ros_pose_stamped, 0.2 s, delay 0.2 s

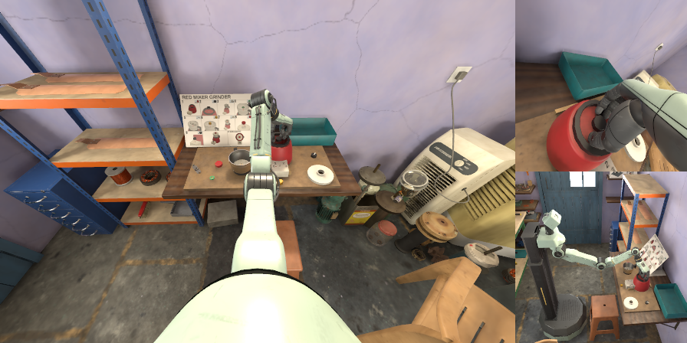R 849 -109 152, 1 -1 -100, 57 -82 1, 41, tips 21 25 149, 31 84 150, 8 84 150, -14 48 79. Base. Head 0 46. Camera 110 0 665, 69 0 -72, 0 -100 0
pose: {position: {x: 0.8492, y: -0.1087, z: 0.1523}, orientation: {x: 0.954, y: 0.299, z: 0.001, w: 0.007}}
gripper: {position: 0.0405}
thumb: {thumb_x: 0.0211, thumb_y: 0.0245, thumb_z: 0.1487}
index: {index_x: 0.0310, index_y: 0.0838, index_z: 0.1501}
middle: {middle_x: 0.0084, middle_y: 0.0844, middle_z: 0.1497}
ring: {ring_x: -0.0136, ring_y: 0.0481, ring_z: 0.0787}
base: {forward: 0.0000, left: 0.0000, turn_left: 0.000}
head: {pan: -0.001, tilt: 0.803}

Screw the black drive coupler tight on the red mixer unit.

pose: {position: {x: 0.8491, y: -0.1106, z: 0.1513}, orientation: {x: 0.809, y: 0.587, z: 0.003, w: 0.004}}
gripper: {position: 0.0315}
thumb: {thumb_x: 0.0201, thumb_y: 0.0327, thumb_z: 0.1476}
index: {index_x: 0.0300, index_y: 0.0808, index_z: 0.1491}
middle: {middle_x: 0.0083, middle_y: 0.0812, middle_z: 0.1486}
ring: {ring_x: -0.0136, ring_y: 0.0490, ring_z: 0.0762}
base: {forward: -0.0001, left: 0.0000, turn_left: 0.000}
head: {pan: -0.004, tilt: 0.803}
